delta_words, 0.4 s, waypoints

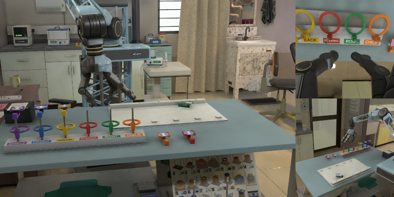R -184 344 1211, 4 100 4, 99 -5 16, 28, tips 0 -27 176, 30 121 160, 0 25 178, -30 124 158. Base. Camera 524, 0 27 96, 100 1 0

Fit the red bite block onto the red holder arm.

R right 147 down 31 away 2 tipnear 2 open 1t500500500i500504497m500500500r500501499 B500500500
